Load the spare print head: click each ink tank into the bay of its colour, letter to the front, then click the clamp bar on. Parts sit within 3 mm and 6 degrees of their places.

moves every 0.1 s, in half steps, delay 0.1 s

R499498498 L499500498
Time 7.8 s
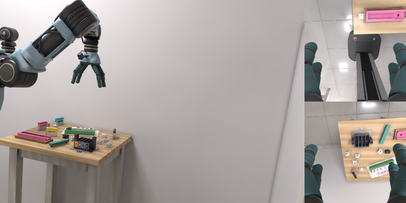C509 R433531553500600500405500530112t519434631i519566631m481566631r481434631e438473476 L328543584500600500595500470112t519566631i519434631m481434631r481566631e253501577

B501499497
B503495488
R499500498 B505489476
L504498499 B508484464
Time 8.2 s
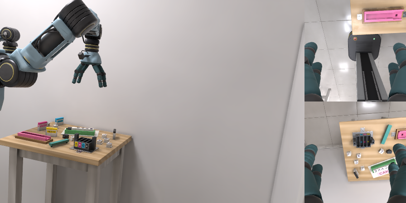C509 R437530550500600500406500533112t519434631i519566631m481566631r481434631e440473473 L333543585500600500594500466112t519566631i519434631m481434631r481566631e259501580

B510479453
L505498496 B512475443
B514471435
B515469430
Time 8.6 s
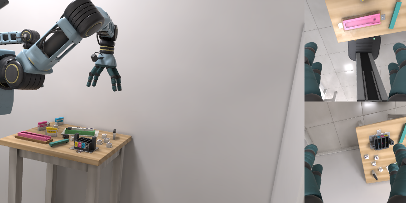C509 R459531532500600500413500548112t519434631i519566631m481566631r481434631e449473456 L362543584500600500587500451112t519566631i519434631m481434631r481566631e288501592

B515467426
B516466423
B516465422
B515466423
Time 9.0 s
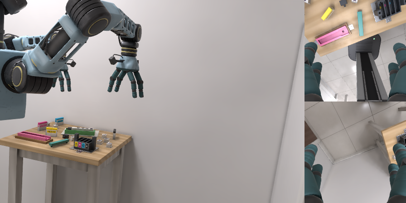C509 R483531502500600500426500567112t519434631i519566631m481566631r481434631e456473430 L401543575500600500574500433112t519566631i519434631m481434631r481566631e330501599

B515467427
B514470433
B512474441
B511478449
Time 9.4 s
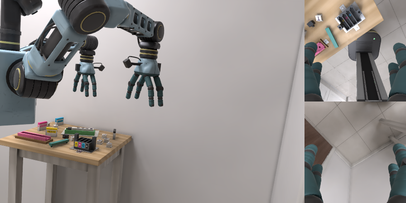C509 R499531471500600500441500581112t519434631i519566631m481566631r481434631e457473406 L433543558500600501559501419112t519566631i519434631m481434631r481566631e368501598

B509482459
B507487471
B504493483
hold
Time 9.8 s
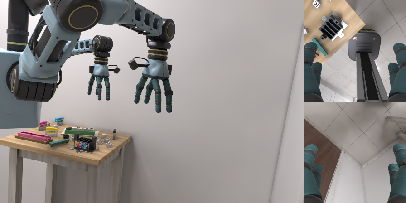C509 R504531456500600500449500586112t519434631i519566631m481566631r481434631e456473396 L447543549500600501551501414112t519566631i519434631m481434631r481566631e385501594

hold
hold
hold
hold
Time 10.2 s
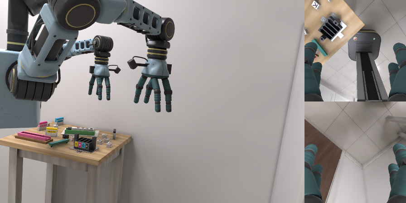C509 R503531456500600500449500586112t519434631i519566631m481566631r481434631e456473396 L446543550500600500551500414112t519566631i519434631m481434631r481566631e386501594

hold
hold
hold
L483506511500486500500t500498500i500502500m500502500r500497500
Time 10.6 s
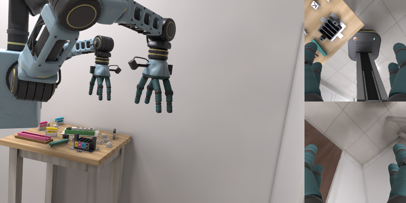C509 R503531456500600500449500586112t519434631i519566631m481566631r481434631e456473396 L446543549500600500551500414112t519566631i519434631m481434631r481566631e386501594

L468516524500470500500t500488500i500512500m500512500r500488500
L445532543500444500500t500488500r500488500
L424544561500422500500t500489500i500511500m500511500r500489500
L407552574500406500500t500489500i500511500m500511500r500489500
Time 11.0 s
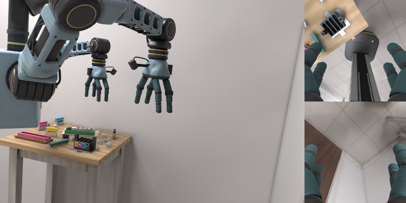C509 R504531456500600500449500586112t519434631i519566631m481566631r481434631e456473396 L439547555500600500571500430093t519554631i519445631m481445631r481555631e376504598

L398558582501396502500t500489500i500511500m500511500r500489500
L394560583501392502500t500489500i500511500m500511500r500489500
L392560584501390502500t500489500i500511500m500511500r500489500
L394560583501390502500t500489500i500511500m500511500r500489500
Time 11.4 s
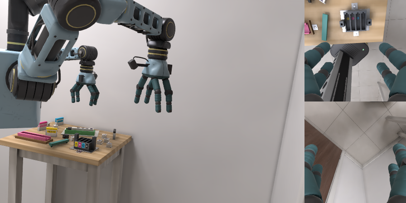C509 R503531456500600500449500586112t519434631i519566631m481566631r481434631e456473396 L423557569500600500599500483068t519541631i519457631m481457631r481543631e353513600

L394560583501390502500t500489500i500511500m500511500r500489500
L392562584501390502500t500488500i500511500m500511500r500489500
L393562585501390502500t500490500i500512500m500512500r500488500
L393562585501390504500t500494500i500506500m500506500r500495500e384546431
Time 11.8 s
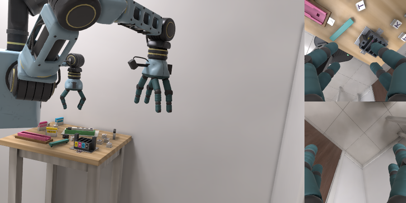C509 R503531456500600500449500586112t519434631i519566631m481566631r481434631e456473396 L405567583501600499590500544042t519528632i519469632m481469632r481531632e330522593

L393562585501390504500t500497500i500506500m500506500r500494500e397542427
L394564585503390501500t500496499i500505499m500505499r500495499e408536422
L398568582503390501500t500491497i500513496m500513496r500487496e422524426
L404576575503392501500t500499500i500502500m500502500r500498500e440518434
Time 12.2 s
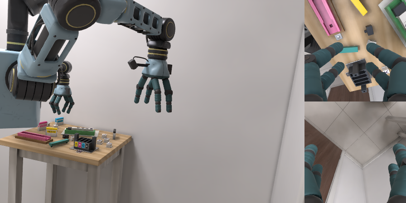C509 R503531456500600500449500586112t519434631i519566631m481566631r481434631e456473396 L388578597501600499546500589029t519522631i519477631m481477631r481523631e313528581

L415582565501398504500e459512451
L440578547501416502500t500505501
L463566528503438501500
L481542513503462501500t500501500i500499500m500499500r500501500
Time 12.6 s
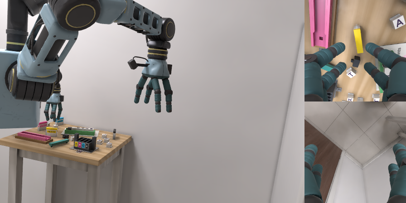C509 R503531456500600500449500586112t519434631i519566631m481566631r481434631e456473396 L377591606500600499497501600031t519524631i519476631m481476631r481524631e308529574

hold
hold
hold
hold
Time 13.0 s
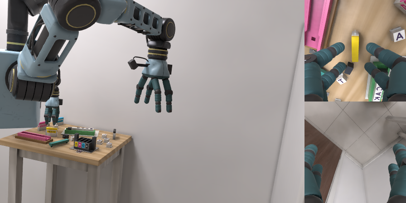C509 R503531456500600500449500586112t519434631i519566631m481566631r481434631e456473396 L376593607500600500489500599032t519524631i519476631m481476631r481524631e308529574

hold
hold
L499498498
L499496498
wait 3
L499516498
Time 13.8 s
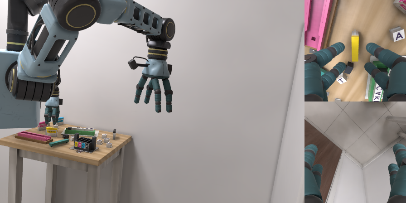C509 R503531456500600500449500586112t519434631i519566631m481566631r481434631e456473396 L377593607500600500489500599032t519524631i519476631m481476631r481524631e308529574

L501534497
L502546499
L499548498500498500500
L499534498e504504505
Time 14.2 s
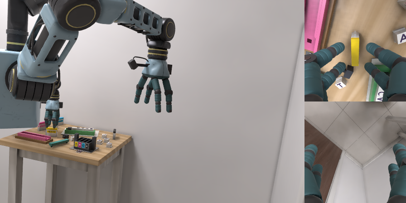C509 R503531456500600500449500586112t519434631i519566631m481566631r481434631e456473396 L377600607500600500489500599032t519524631i519476631m481476631r481524631e309528576

hold
hold
hold
hold
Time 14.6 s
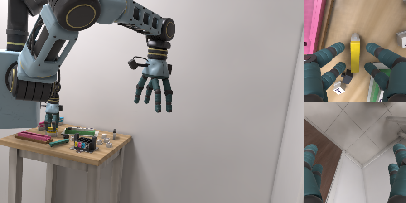C509 R503531456500600500449500586112t519434631i519566631m481566631r481434631e456473396 L377602607500600500488500599032t519524631i519476631m481476631r481524631e309529576

Lt500489500i500511500m500511500r500489500
Lt500497499i500506499m500506499r500495499
Lt500496500i500504500m500504500r500496500
Lt500495500i500505500m500505500r500495500
Lt500496500
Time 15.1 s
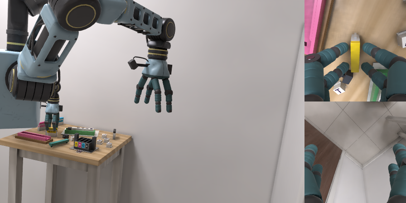C509 R503531456500600500449500586112t519434631i519566631m481566631r481434631e456473396 L377602607500600500488500599021t519519631i519482631m481482631r481518631e309529576

Lt500495500i500505500m500505500r500495500
Lt500497499i500506498m500505498r500495498
Lt500492497i500512495m500512495r500488495
Lt500488494i500518491m500518491r500482491
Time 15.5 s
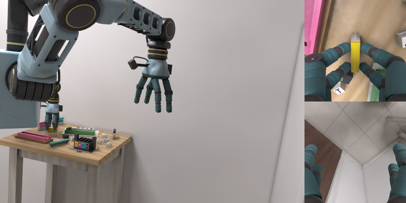C509 R503531456500600500449500586112t519434631i519566631m481566631r481434631e456473396 L377602607500600500488500599011t519514631i519487631m481486631r481514631e309529576

Lt500488495i500518492m500518492r500482492
L499490498
L499472498t500490496
L502446495500506500500
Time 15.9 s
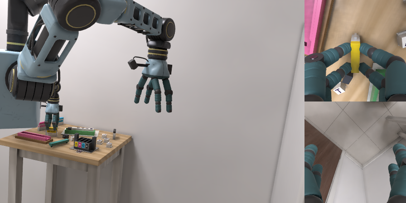C509 R503531456500600500449500586112t519434631i519566631m481566631r481434631e456473396 L377601607500600500488500599009t519512630i519488630m481488630r481512630e309529576

L509418490500518500500
L525410480500538500500e504504505
L544416467500564500500
L563436456500584500500
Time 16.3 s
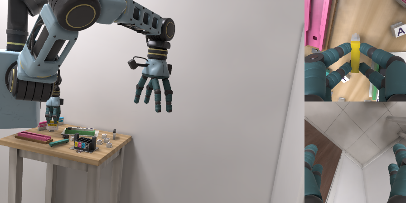C509 R503531456500600500449500586112t519434631i519566631m481566631r481434631e456473396 L379589605500600500501500600009t519512630i519488630m481488630r481512630e309529576

L574458446500598500500
L581476441500600500500
L582488439499602498500
L583494436499602498500
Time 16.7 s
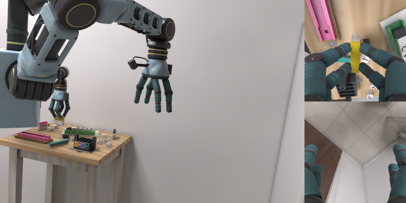C509 R503531456500600500449500586112t519434631i519566631m481566631r481434631e456473396 L392582597499600501553500585009t519512630i519488630m481488630r481512630e318526585

L583496436499602498500
L585498435497602499500
L586500437497600499500
L584500438499600498500
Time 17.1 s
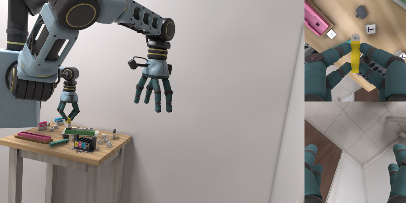C509 R503531456500600500449500586112t519434631i519566631m481566631r481434631e456473396 L406581586500600500591500541009t519512630i519488630m481488630r481512630e332522595

L582502439499596498500
Re501500504 L570504447499586498500e593480528
L555508459499568498500
L535508474499546498500
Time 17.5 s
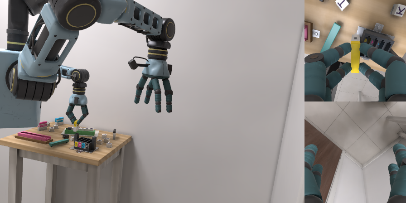C509 R503531456500600500449500586112t519434631i519566631m481566631r481434631e456473396 L419582577499600500599501489008t519512630i519488630m481488630r481512630e348519600

L516506486
L506502494499510498500
hold
hold
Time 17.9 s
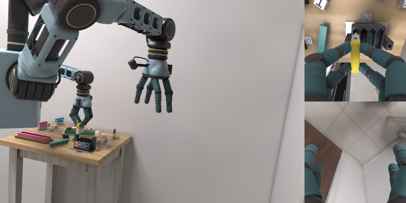C509 R503531456500600500449500586112t519434631i519566631m481566631r481434631e456473396 L423583575500600500597500474008t519512630i519488630m481488630r481512630e351519601

L497500499
hold
L497504499
L499510498
L499524498501500502500
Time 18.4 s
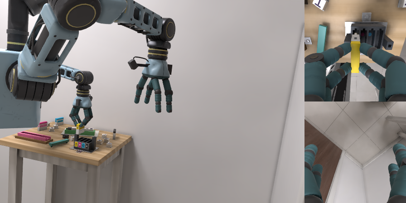C509 R503531456500600500449500586112t519434631i519566631m481566631r481434631e456473396 L423584575500600500597500474008t519512630i519488630m481488630r481512630e351519601

L499534498
L499538498
L499534498502500499500
L497528499
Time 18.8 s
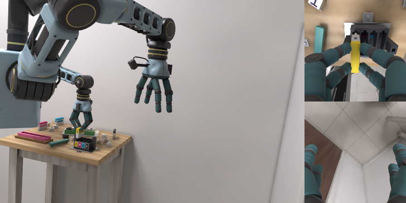C509 R503531456500600500449500586112t519434631i519566631m481566631r481434631e456473396 L423590575499600500597501474008t519512630i519488630m481488630r481512630e353520601

L497524499
L497522499
L497520499
L499514498
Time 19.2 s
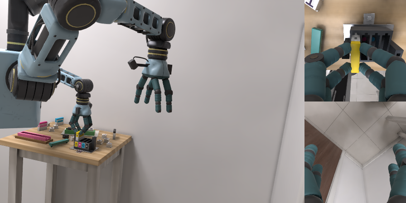C509 R503531456500600500449500586112t519434631i519566631m481566631r481434631e456473396 L423594575500600501597501474008t519512630i519488630m481488630r481512630e353521601

hold
hold
hold
L498504501t500492497i500513494m500513494r500487495
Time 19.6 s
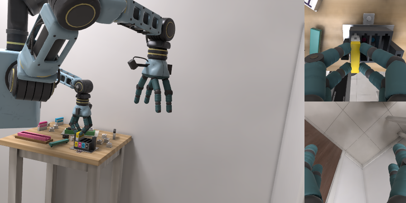C509 R503531456500600500449500586112t519434631i519566631m481566631r481434631e456473396 L423594574500600501597500474008t519512630i519488630m481488630r481512630e354521601

L497498499t500497499i500505498m500505498r500496498
L497490499t500501500i500499500m500499500r500501500
L497484499t500503500i500497500m500497500r500503500
L496474499t500505500i500495500m500495500r500505500
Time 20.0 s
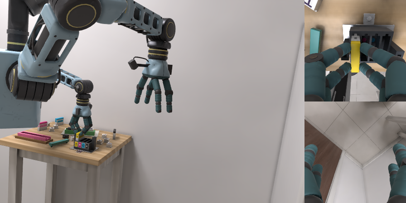C509 R503531456500600500449500586112t519434631i519566631m481566631r481434631e456473396 L423593575499600501597501474012t519514630i519486631m481486631r481515630e353521601

L492466501t500510500i500490500m500490500r500510500
L480470503r500508500
L470478506t500505501
L467490508t500502501
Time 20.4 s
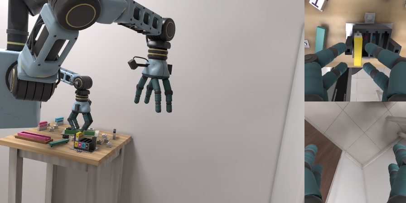C509 R503531456500600500449500586112t519434631i519566631m481566631r481434631e456473396 L421589575500600501597500474030t519524630i519477631m481477631r481523630e349521600

L470498506r500501501
L481506505
L492512501
L497520499
